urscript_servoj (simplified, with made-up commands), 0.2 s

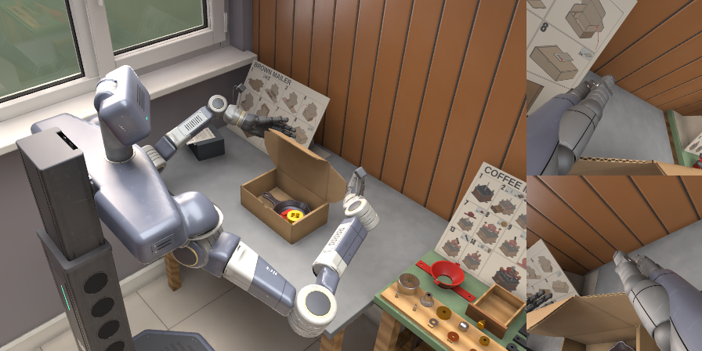R joints 62 73 -80 82 120 -45 38, 586 -172 222, -2 96 -28, 97 -6 -25, 29, tips 55 104 74, 27 143 97, 4 153 102, -18 145 97, -39 121 88. L joints 34 54 -37 64 86 -67 44, 647 133 203, -5 -98 -19, -93 -2 36, 29, tips 56 -104 74, 27 -143 97, 4 -153 102, -17 -142 101, -40 -123 85. Torso joints 447. Base. Camera -354 -941 1175, 52 60 -61, 76 -65 1
right: servoj([1.0891, 1.2687, -1.4010, 1.4304, 2.0990, -0.7849, 0.6629])
right: rq_move(177)
right: set_thumb([0.055, 0.104, 0.074])
right: set_index([0.027, 0.143, 0.097])
right: set_middle([0.004, 0.153, 0.102])
right: set_ring([-0.018, 0.145, 0.097])
right: set_little([-0.039, 0.121, 0.088])
left: servoj([0.5960, 0.9386, -0.6446, 1.1233, 1.5070, -1.1759, 0.7597])
left: rq_move(178)
left: set_thumb([0.056, -0.104, 0.074])
left: set_index([0.027, -0.143, 0.097])
left: set_middle([0.004, -0.153, 0.102])
left: set_ring([-0.017, -0.142, 0.101])
left: set_little([-0.040, -0.123, 0.085])
set_torso([0.447])
set_base([0.000, 0.000, 0.0000])

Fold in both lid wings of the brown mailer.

right: servoj([0.9545, 1.2476, -1.3570, 1.2476, 2.1574, -0.8516, 0.6623])
right: set_thumb([0.056, 0.104, 0.074])
right: set_index([0.026, 0.143, 0.097])
right: set_ring([-0.018, 0.144, 0.097])
right: set_little([-0.040, 0.123, 0.084])
left: servoj([0.5958, 0.9387, -0.6443, 1.1221, 1.5078, -1.1764, 0.7586])
left: rq_move(177)
left: set_thumb([0.056, -0.105, 0.074])
left: set_index([0.027, -0.144, 0.097])
left: set_middle([0.004, -0.154, 0.101])
left: set_ring([-0.017, -0.145, 0.097])
set_base([0.000, 0.000, -0.0001])
